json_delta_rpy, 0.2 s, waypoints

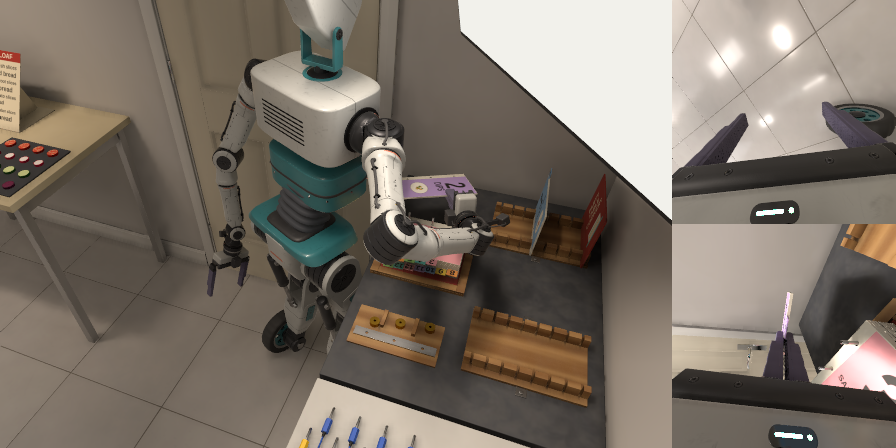R 255 -315 981, 62 74 -25, -14 -21 -97, 4. L -181 326 393, -34 0 -94, 94 3 -34, 128. Base. Camera -710 -926 1860, 49 56 -67, 74 -67 -2

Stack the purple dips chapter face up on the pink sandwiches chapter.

{"right": {"position": {"x": -2.1, "y": 5.1, "z": -4.5}, "rotation": {"roll": 0.4, "pitch": 0.5, "yaw": 0.0}, "grip": 0.00}, "left": {"position": {"x": -0.8, "y": -0.3, "z": 0.1}, "rotation": {"roll": 0.0, "pitch": 0.3, "yaw": 0.6}}}
